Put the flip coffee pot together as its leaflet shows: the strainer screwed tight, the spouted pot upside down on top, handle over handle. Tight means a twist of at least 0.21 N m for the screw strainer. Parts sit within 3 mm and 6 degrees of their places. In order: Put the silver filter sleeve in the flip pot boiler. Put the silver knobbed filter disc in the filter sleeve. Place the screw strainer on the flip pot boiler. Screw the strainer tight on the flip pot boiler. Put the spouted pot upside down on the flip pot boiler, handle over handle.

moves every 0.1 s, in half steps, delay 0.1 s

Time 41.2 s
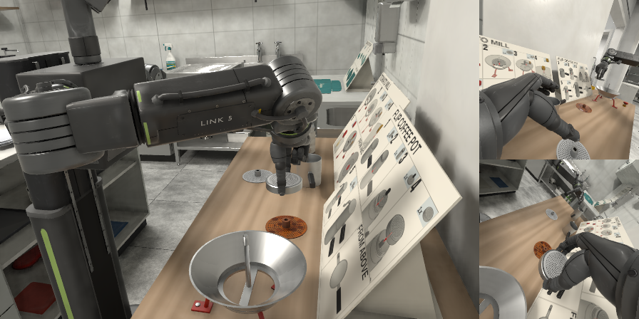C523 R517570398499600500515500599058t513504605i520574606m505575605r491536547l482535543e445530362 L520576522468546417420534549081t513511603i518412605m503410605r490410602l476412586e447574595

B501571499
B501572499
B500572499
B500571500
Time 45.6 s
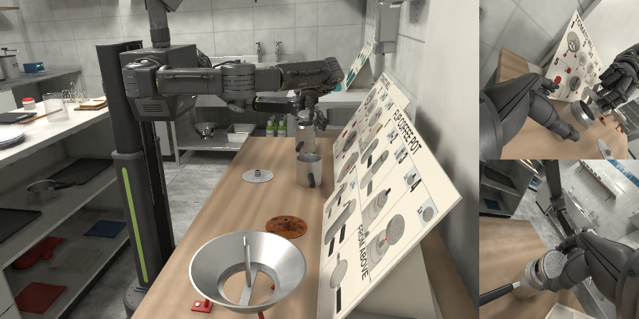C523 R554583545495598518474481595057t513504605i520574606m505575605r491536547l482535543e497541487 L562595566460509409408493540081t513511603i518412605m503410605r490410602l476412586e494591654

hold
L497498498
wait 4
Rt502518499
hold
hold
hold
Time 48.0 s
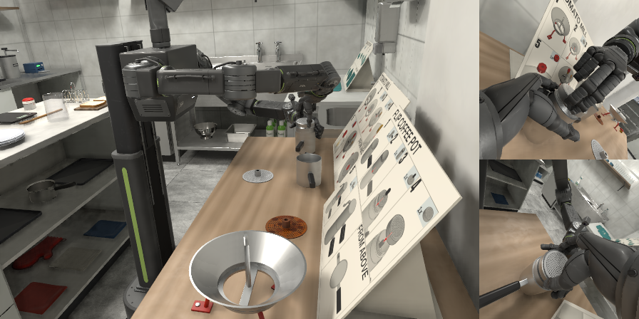C523 R553590547497600502474497597056t513505605i520573606m505574605r491536547l481535542e498541489 L554597548460509409408493540081t513507604i518414605m503412605r490412603l476414587e495594649

R496500499490500497500 Lt500484501i500512500m500512500r500511500l500509505
Re501492506 Lt500488500m500512500r500511500l500511504
Lt500497499i500505498m500511500r500511500l500505502
Lt500493500i500495500m500501500r500500499l501500500
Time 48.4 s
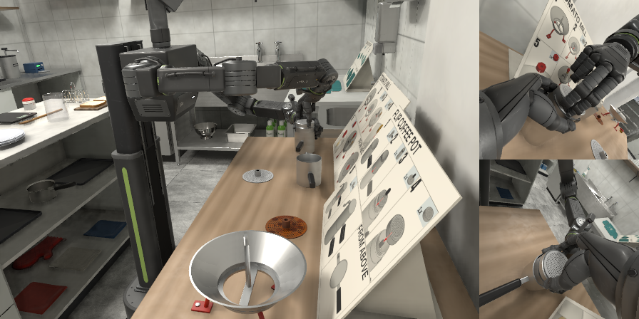C523 R552590547498600499474500597056t513505605i520573606m505574605r491536547l481535542e498540489 L554597548460509409408494539063t513498604i518424605m503422605r489421602l476424591e496594649

R498498499 Lt500476499i499503502m500503500r500501500l500498499
Lt501462494i499512502m500506499r500503500l500499500
Lt502461492i499517501m500511499r500506501
L498500499t502462491i500517500m500514499l500504502
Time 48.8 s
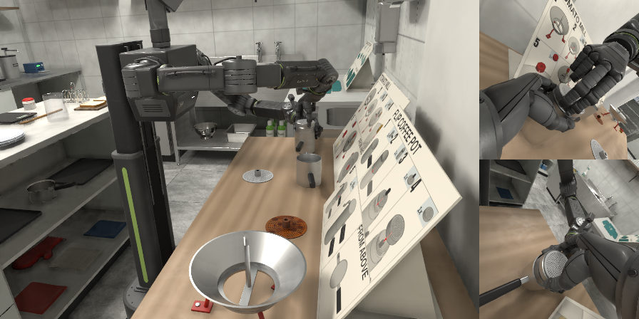C523 R553590547498600499474500597056t512505605i520573606m505574605r491536547l481535542e498539490 L553597548460509409408494540060t513494605i517423607m503420605r489419602l477421590e495594649

R496500499498524499500 Ll500502501
R496500499498568499500e476476441 Ll500503501
R497500498497612498500 Ll500504501
R497500498497636498500e458412432 Ll500503501
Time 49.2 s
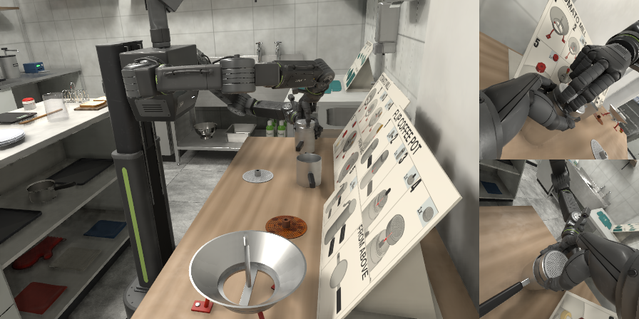C523 R553590547498600498503502600056t512505605i520573606m505575605r491536547l481535542e495536483 L553597548460509409408494540059t513494605i518424607m503420605r489419602l477422591e495594649

R497498498500640497500t503536492m500481496e464370479
R496500499500632497500t503535493i498481498
R494500501501622498500 Lt501464492i499515500l500504501
R494500498500608497500t504533493i498482498m500482497
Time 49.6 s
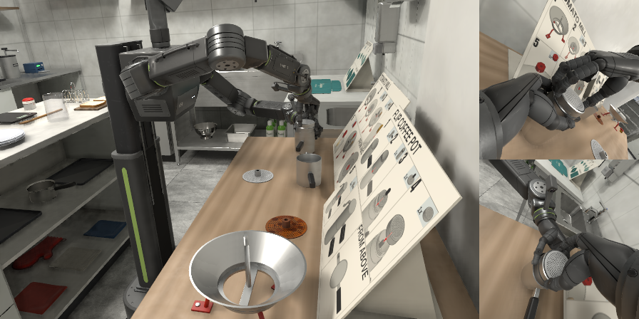C523 R553590547498600499572502570056t511505605i520573606m505575605r491536547l481535542e490512485 L553597548460509409408494540059t513494605i518424607m503420605r489419602l477422591e495594649

R496498495498596499500e474376659
R497498490498588499500e482434613 Lt502465492i499513500m500512499r501506500l500503501
R497498493496596499500t505531494e501488550
R497500493497614498500t503529495i498482498m500482497e518522520 Lt501466493
